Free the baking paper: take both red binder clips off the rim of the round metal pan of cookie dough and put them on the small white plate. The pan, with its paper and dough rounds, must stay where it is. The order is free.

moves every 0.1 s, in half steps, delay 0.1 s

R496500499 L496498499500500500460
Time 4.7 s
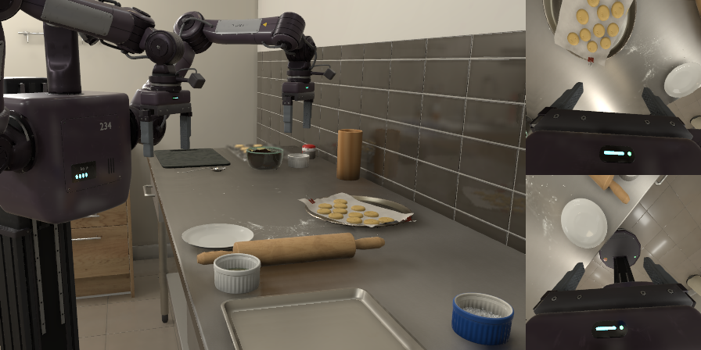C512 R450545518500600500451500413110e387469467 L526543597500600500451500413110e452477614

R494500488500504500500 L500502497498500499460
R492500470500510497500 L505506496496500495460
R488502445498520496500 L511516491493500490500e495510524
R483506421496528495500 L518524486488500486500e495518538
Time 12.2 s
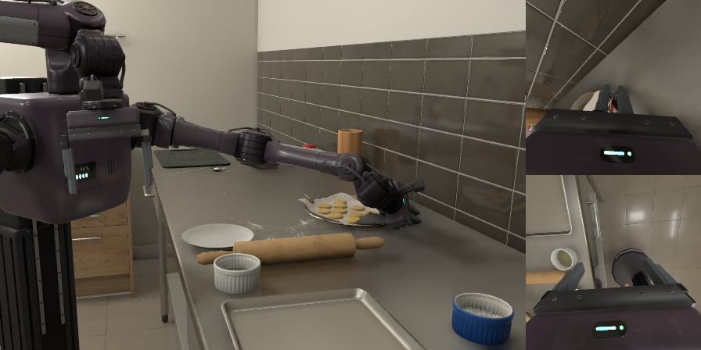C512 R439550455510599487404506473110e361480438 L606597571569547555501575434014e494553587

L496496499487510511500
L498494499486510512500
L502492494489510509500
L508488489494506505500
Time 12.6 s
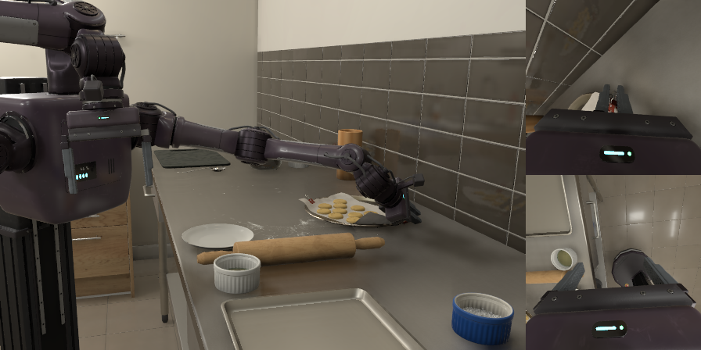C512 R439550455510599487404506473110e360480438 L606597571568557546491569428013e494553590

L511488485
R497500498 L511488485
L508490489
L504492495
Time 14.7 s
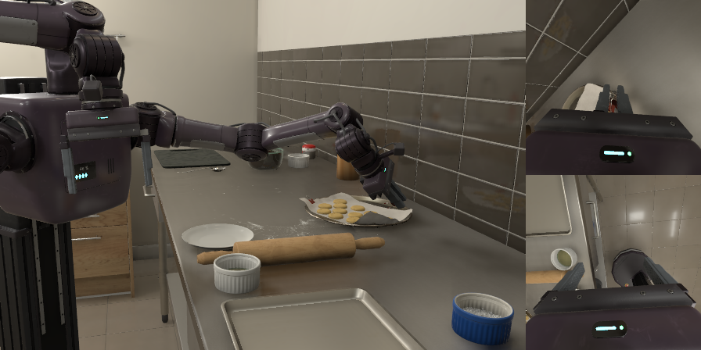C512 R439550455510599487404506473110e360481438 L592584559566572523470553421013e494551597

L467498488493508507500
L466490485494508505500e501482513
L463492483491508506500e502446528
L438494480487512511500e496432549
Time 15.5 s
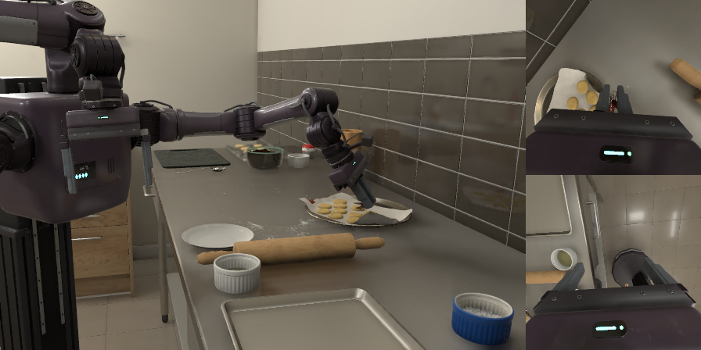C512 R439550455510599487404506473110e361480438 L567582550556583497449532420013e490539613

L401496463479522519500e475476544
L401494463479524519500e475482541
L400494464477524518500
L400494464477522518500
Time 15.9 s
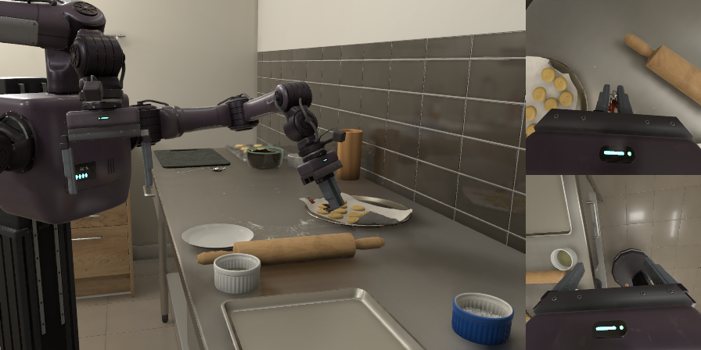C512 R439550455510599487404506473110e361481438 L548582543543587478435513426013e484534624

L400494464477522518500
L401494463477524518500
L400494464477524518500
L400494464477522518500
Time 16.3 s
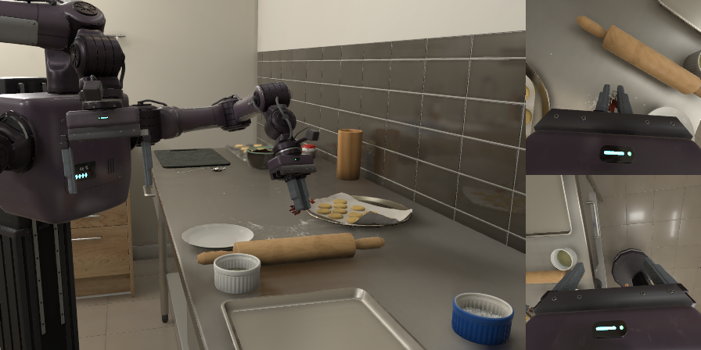C512 R439550455510599487404506473110e361481438 L524582535523586455422490439013e478536632

L400494464477522518500
L399494466477522518500
L399496466478522516500
L403498467478522516500
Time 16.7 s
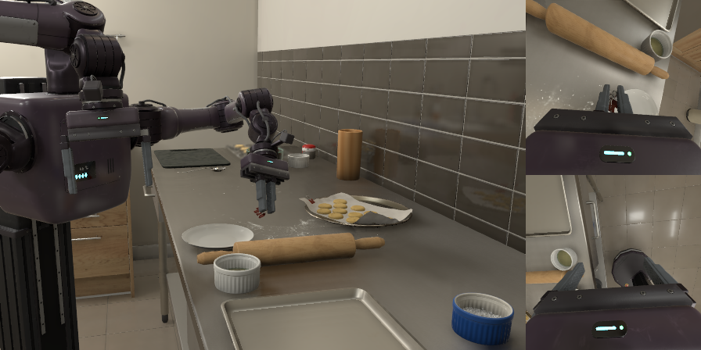C512 R439550455510599487404506473110e361481438 L502581528503580440416469455013e473537638

L409504469478522516500
L430508477481518513500
L456510485487512508500
L477506494
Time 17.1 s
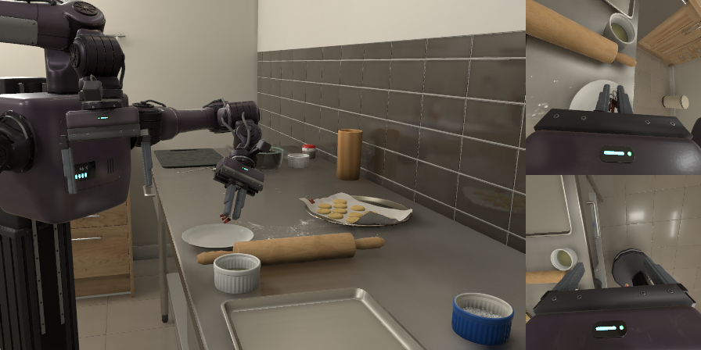C512 R439550455510599487404506473110e361481438 L484582522486571431415455472013e468539642

L492500497497502500500
hold
hold
hold
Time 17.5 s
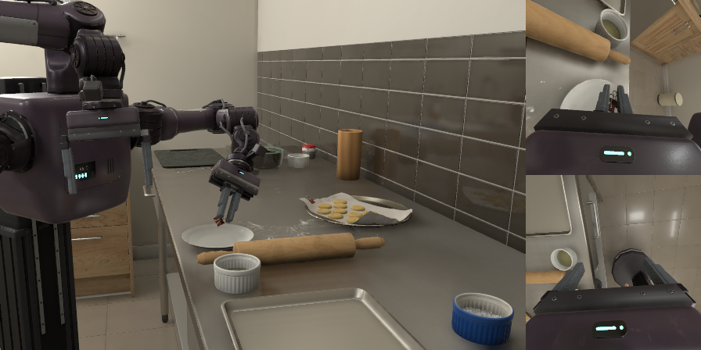C512 R439550455510599487404506473110e361481438 L481584521481567428415452477013e468539643

hold
hold
L500500500
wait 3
L494508501
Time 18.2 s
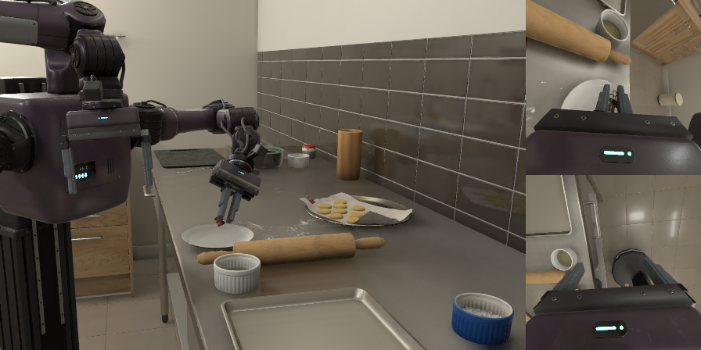C512 R439550455510599487404506473110e361481438 L481584521481567428415452477013e468539642

L494518501
L496528502
L495534504
L496530502
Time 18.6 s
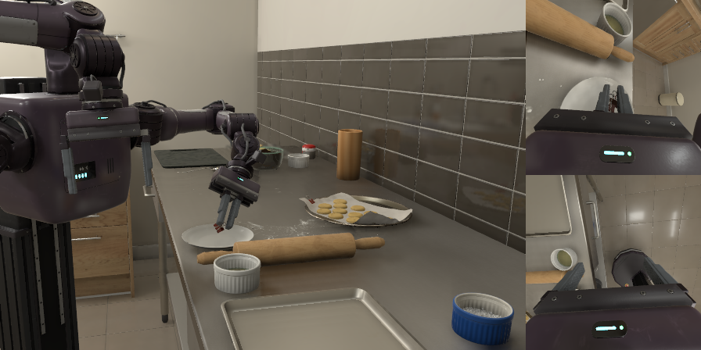C512 R439550455510599487404506473110e361481438 L480589521481567428415452478013e467540643

L497522500
L497514500
L497508500500500500518
hold
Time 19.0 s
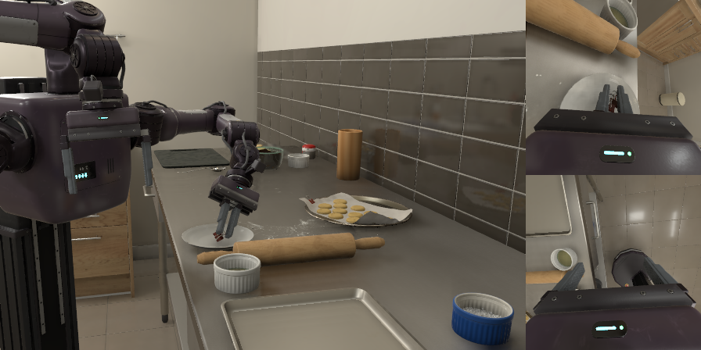C512 R439550455510599487404506473110e361481438 L480593522481567428415452478013e467540643

hold
hold
hold
hold
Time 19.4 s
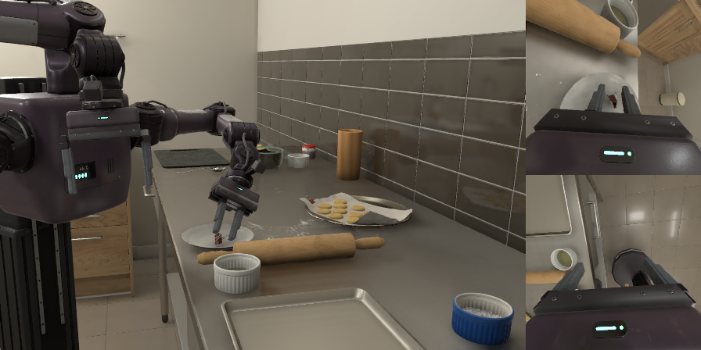C512 R439550455510599487404506473110e361481438 L480594522481567428415452478031e467540643

hold
hold
hold
hold
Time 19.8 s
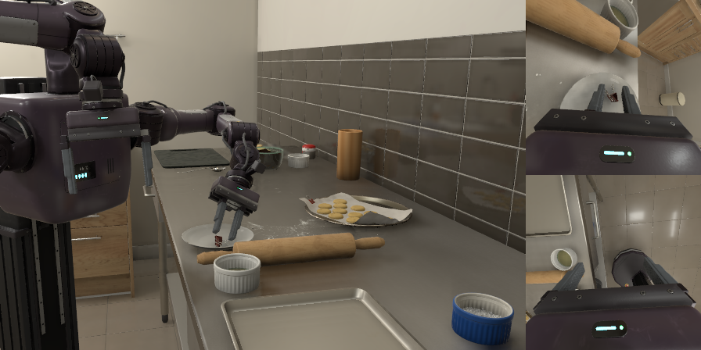C512 R439550455510599487404506473110e361481438 L480594522481567428415452478031e467540643

L499492504
L502484511
L501470518
L504456525500498500500
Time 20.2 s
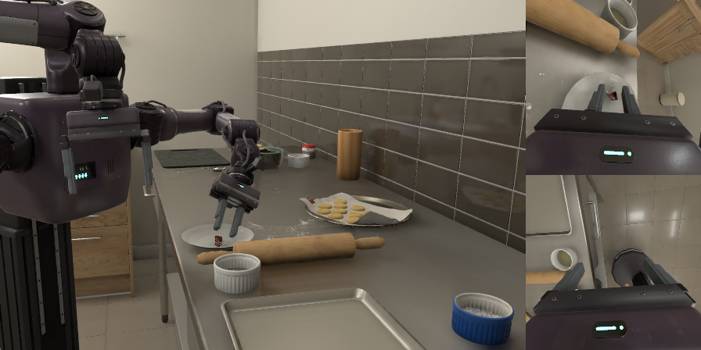C512 R439550455510599487404506473110e361481438 L481591523481567428415452478031e466540644

L510448534499494504500
L516446546499488509503
L523456561495480514500
L528472570493474517500e423492538
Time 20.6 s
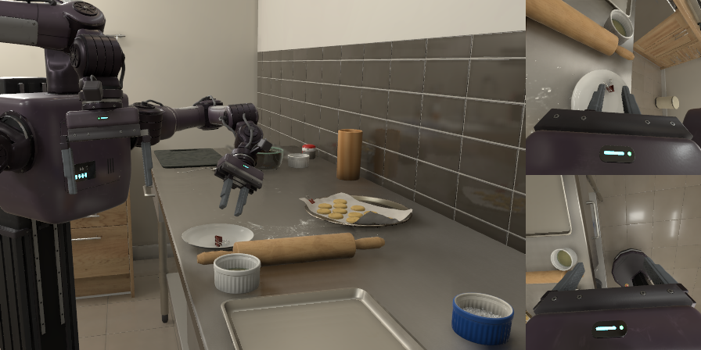C512 R439550455510599487404506473110e361481438 L484580532484565426419448472031e458537649

L532484575493472520500e425496532
L534488576492470521500e426496528
L532494578493470520500
L535496577493472520500
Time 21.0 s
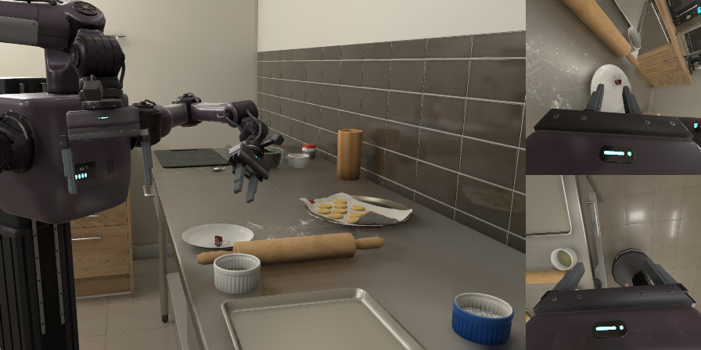C512 R439550455510599487404506473110e361481438 L491577549492559419436435459034e440535656

L535498577493472520500
L535500577493470520500
L532500578493470520500
L532502578493472517500e466504500
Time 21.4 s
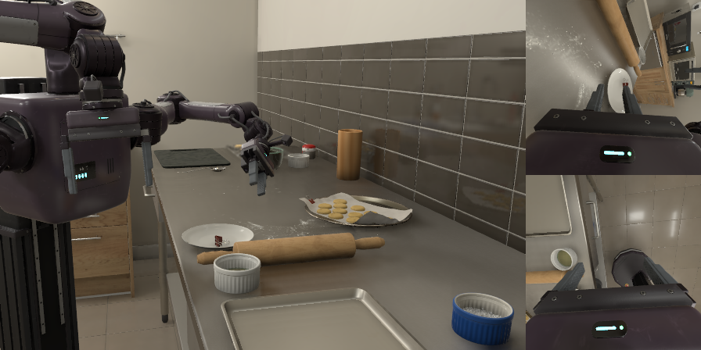C512 R439550455510599487404506473110e361481438 L500577567502554416457424451034e428534659

L535502577493472517500
L535502577493470520500
L535502577493470520500
L535504577493470520500
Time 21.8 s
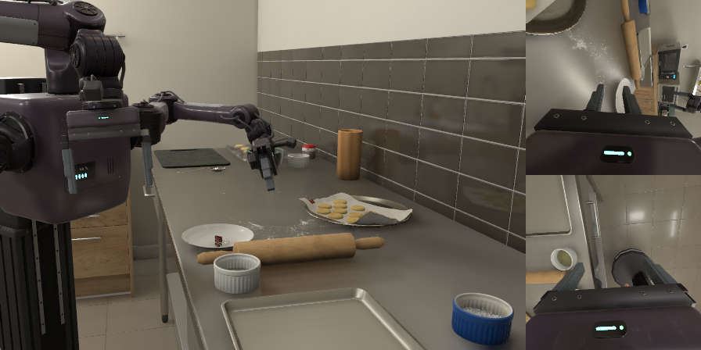C512 R439550455510599487404506473110e361481438 L508578584513550414480417449034e420534659

L537504579493470520500
L537506579493472520500
L537508579494472518500
L535510577494470518500
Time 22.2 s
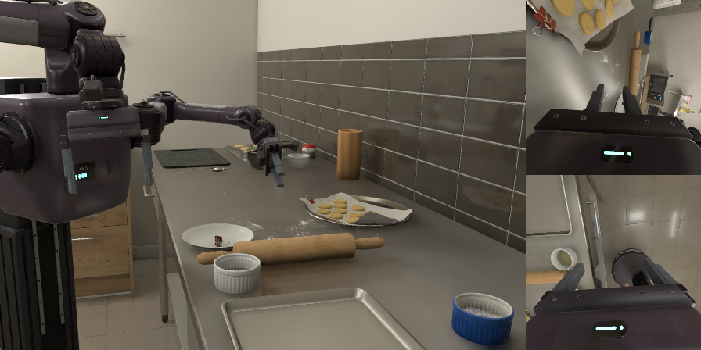C512 R439550455510599487404506473110e361481438 L516579602525548416505413452034e419534659

L536512576493470520500
L538514574493472520500
L542524565494472518500
L541536549494474515500
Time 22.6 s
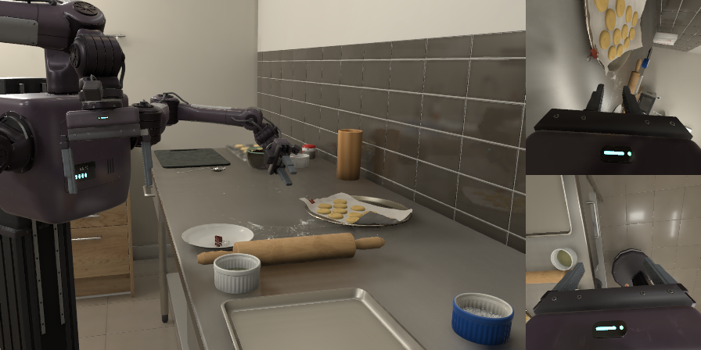C512 R439550455510599487404506473110e361481438 L524582617534548419525412459034e421535659

L531536525496482509500
L520528507499490504500
L508514499500496503500
hold
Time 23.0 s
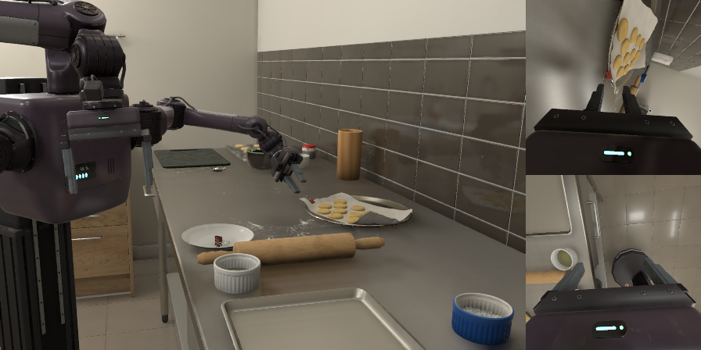C512 R439550455510599487404506473110e361481438 L532590624541549423538414466034e426538659

hold
L497498500
L497500500
L498504496
L501506491501498498500
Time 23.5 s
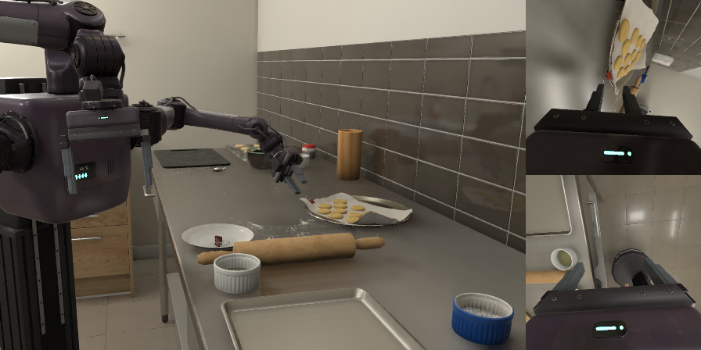C512 R439550455510599487404506473110e361481438 L532590624541549423539414466034e426538659

L502512487
L502516484500498497500
L504518481
L507516483500498500500
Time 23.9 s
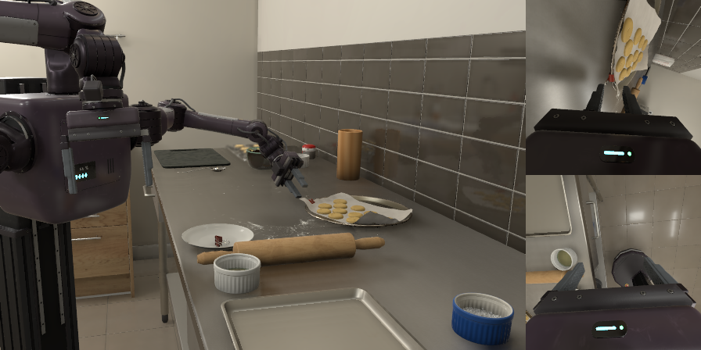C512 R439550455510599487404506473110e361481438 L533594621542549424538414467034e426540659

L507510483500498500500
L505506486
L507504487
L509504484
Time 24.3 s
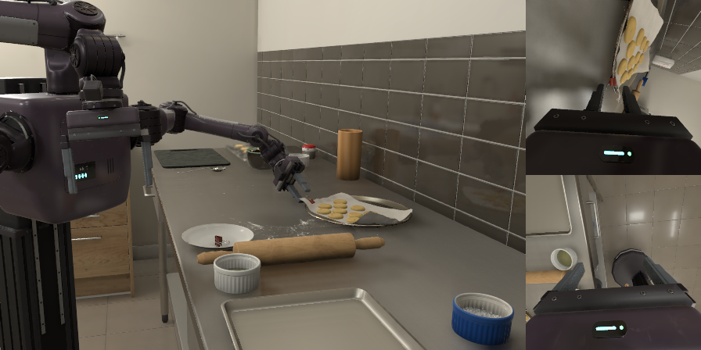C512 R439550455510599487404506473110e361481438 L534596619544548424538414467034e427541659

L511504485
L508506486500500500489
L504510491
L499514494
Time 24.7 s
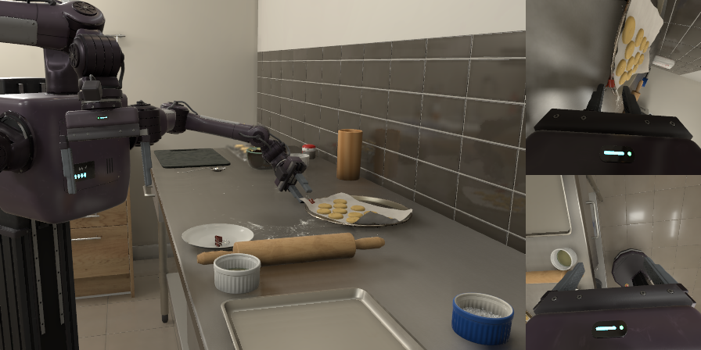C512 R438550455510599487404506473110e361481438 L536596618544549425539414467033e429542659

L498514496
R500500500 L502506494498502499478
hold
L500500497500500500500
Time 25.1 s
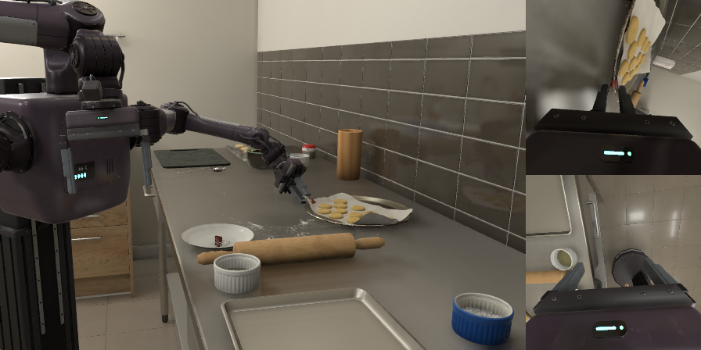C512 R439550455510599487404506473110e361481438 L536598617543548424538414467014e429542658

R496498499
hold
hold
L496500499
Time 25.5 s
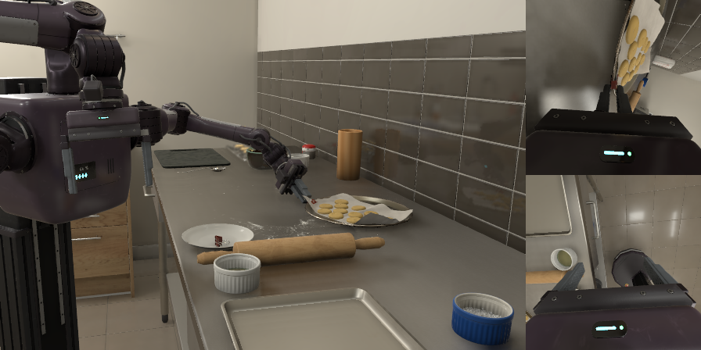C512 R439550455510599487404506473110e361481438 L536598617544548424538414467012e429542658

hold
L494498501
L489496505503502500500
L484492508504502498500
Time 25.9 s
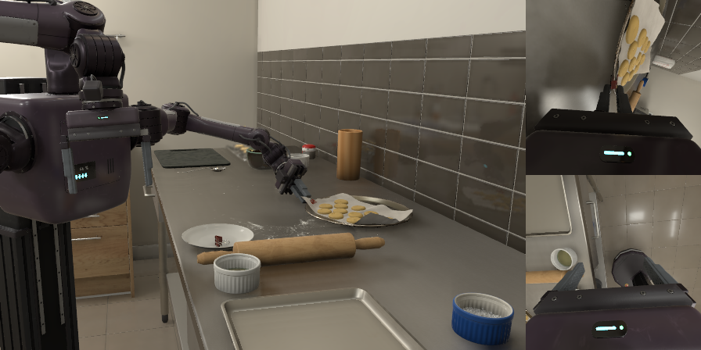C512 R439550455510599487404506473110e361481438 L536598617544548424538414467012e429542658

L481488509
L480488510
L481490509
L486494505
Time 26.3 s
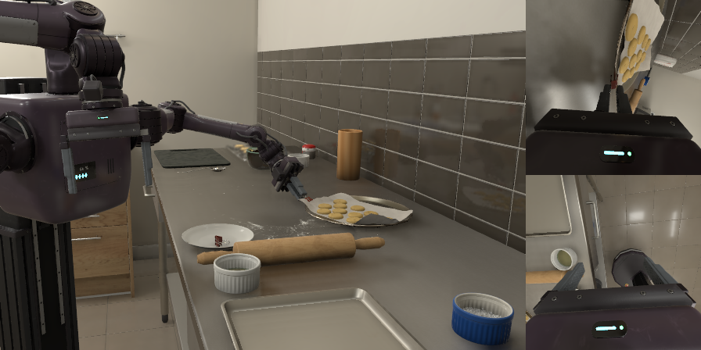C512 R439550455510599487404506473110e361481438 L533596619543549425537414465012e426541659

R498500499 L493496503
hold
hold
hold
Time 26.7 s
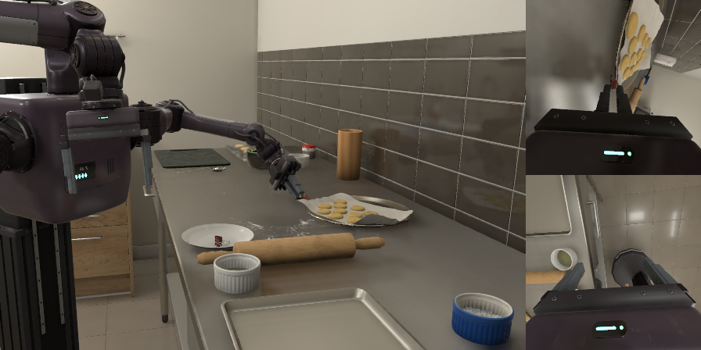C512 R439550455510599487404506473110e361481438 L531596620543549424537414465012e424540659

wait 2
L494480498500502500500
L491460496500504500500
L483436490502510501500
L474420481504518501500
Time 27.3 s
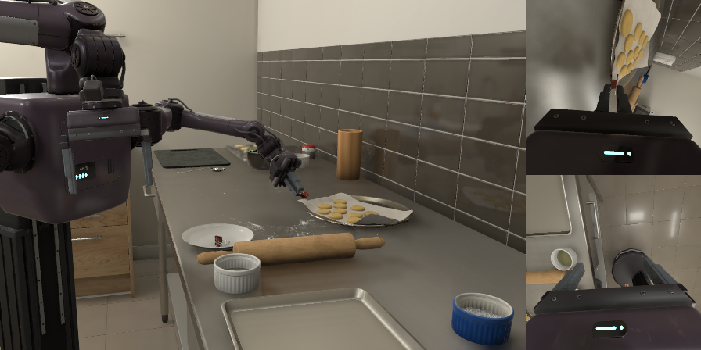C512 R439550455510599487404506473110e361481438 L531592620542549424537414465012e424539659

L465422463506522502500
L457434444505524504500e507480497
L449450431505526504500e504488501
L444464424506526502500e503494500
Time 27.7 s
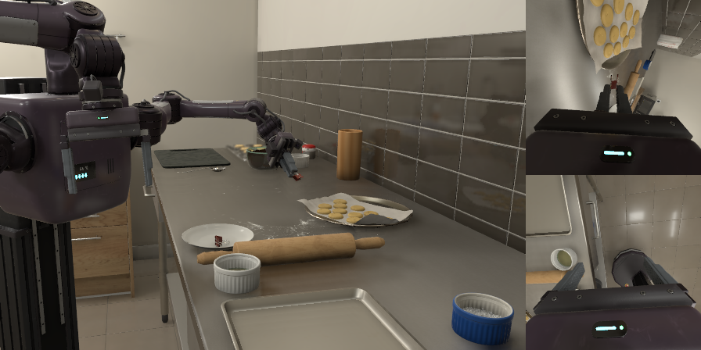C512 R439550455510599487404506473110e361481438 L524576612530553421532416456011e424534659

L443476419506524502500
L444482417503524502500
L442488416505526504500
L442492416506526502500
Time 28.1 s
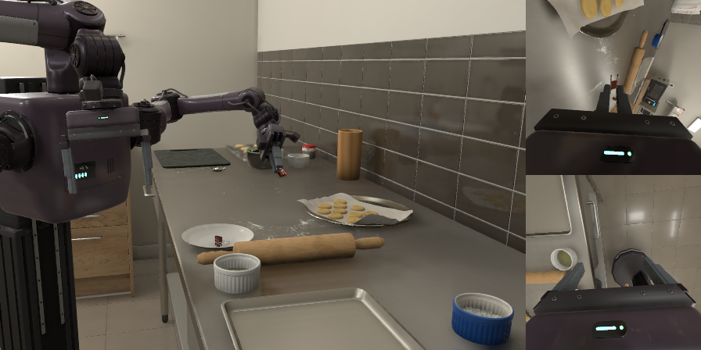C512 R439550455510599487404506473110e361481438 L512570594514557419525419447011e424533659

L442496416506524502500
L444496417503524502500
L444498417503524502500
L442502416506524502500
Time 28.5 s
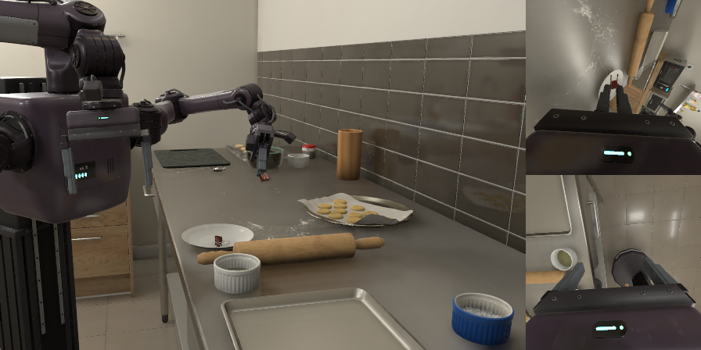C512 R439550455510599487404506473110e361481438 L500569576497561420516422440011e428534658

L442504416506524502500
L444506417505524504500
L444514420505524504500
L446524424504524501500
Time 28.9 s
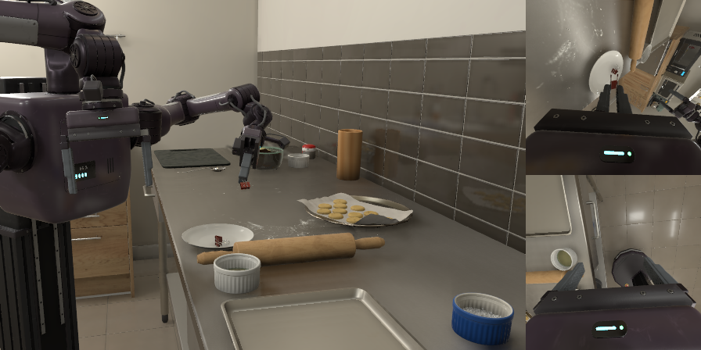C512 R439550455510599487404506473110e361480438 L488570557482564425506425434011e439534657

L452538433504524501500
L460550446505522504500
L475550467503518502500
L488540486503512500500
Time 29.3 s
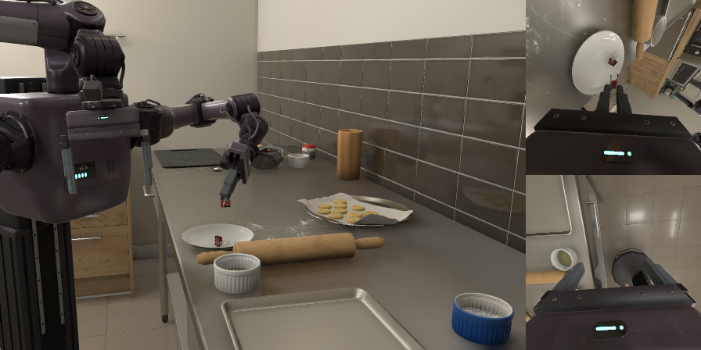C512 R439550455510599487404506473110e361480438 L478579543467566432495427432011e453536651

L492522497
hold
hold
hold
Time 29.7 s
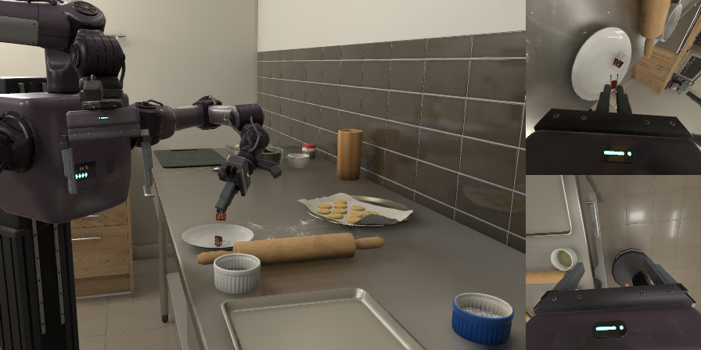C512 R439550455510599487404506473110e361481438 L476585541464567435491428431011e457537650

L500508500
L500518500
L498528499
L497534500
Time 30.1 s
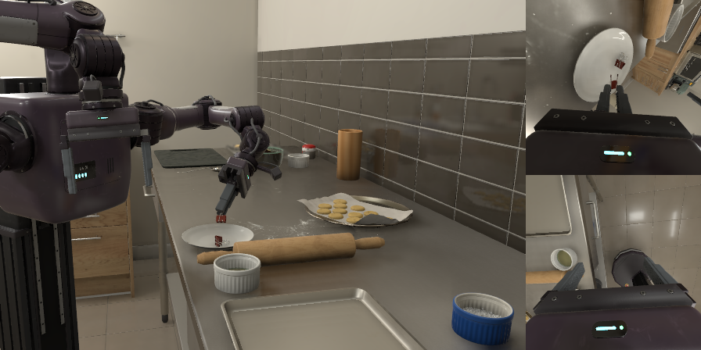C512 R439550455510599487404506473110e361481438 L476586541464567435491428431011e457537649

L497530500
L497522500
L497516500
L498508499500502500520
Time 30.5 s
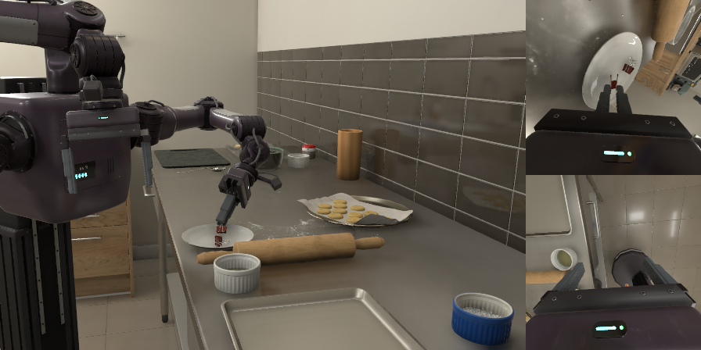C512 R439550455510599487404506473110e361480438 L476593541464567435491428431011e458537649

hold
hold
L497498500
hold
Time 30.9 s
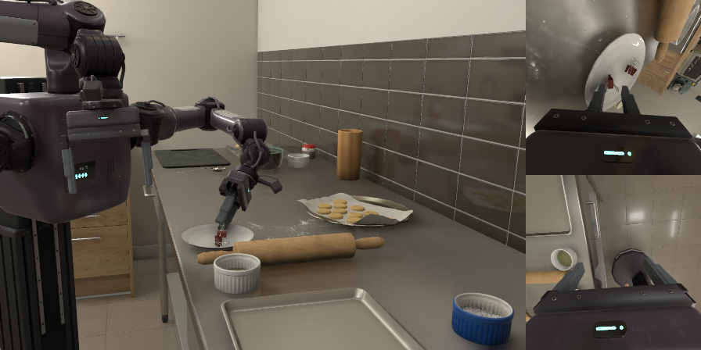C512 R439550455510599487404506473110e361480438 L476595541463567435491428431031e459537649

hold
hold
L499492504
L503484510
L505474514
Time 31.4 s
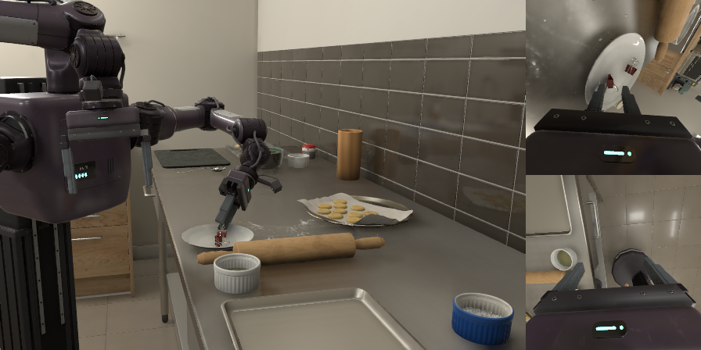C512 R439550455510599487404506473110e361481438 L477594541463567435491428431031e458537649

L505462516
L501446518
L498434520
L487424525e480502510
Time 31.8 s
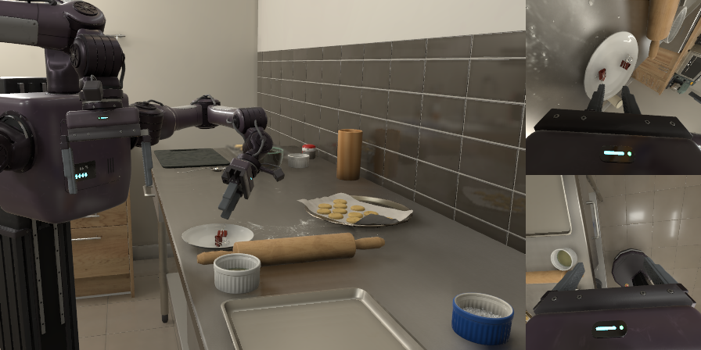C512 R439550455510599487404506473110e361481438 L478586545463567435491428431031e455536651

L477418528
L472418532
L469426532
L474442526
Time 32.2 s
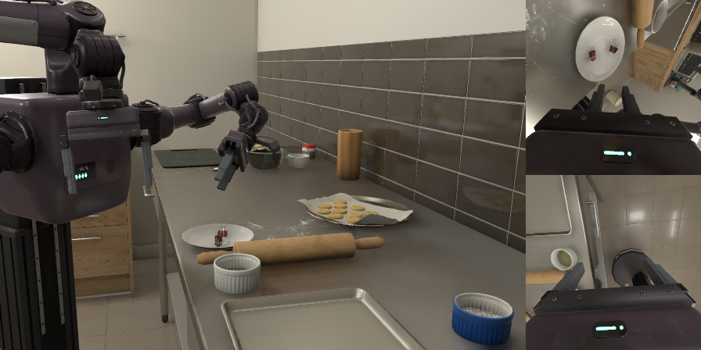C512 R439550455510599487404506473110e361481438 L475569551463567435491428431031e449536653

L480460518
L489480509
hold
L497498498500500500500
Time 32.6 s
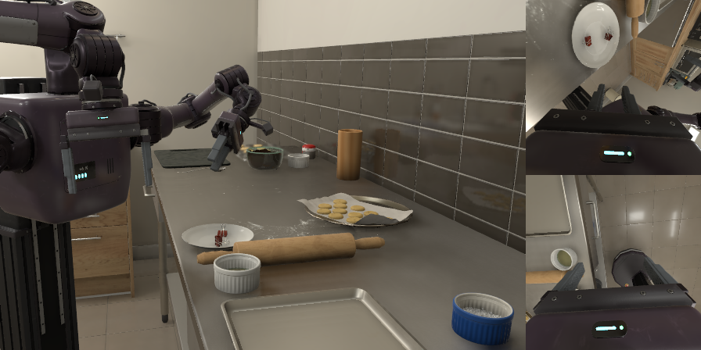C512 R439550455510599487404506473110e361481438 L471560556463567435491428431031e445536655

hold
hold
L497500500
hold
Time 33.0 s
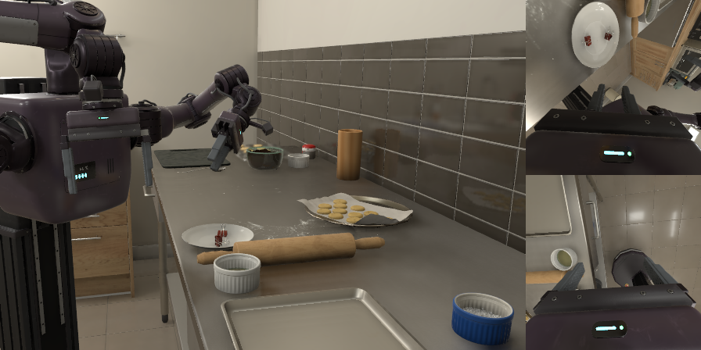C512 R439550455510599487404506473110e361481438 L471559556463567435491428431031e445536655

hold
hold
hold
hold
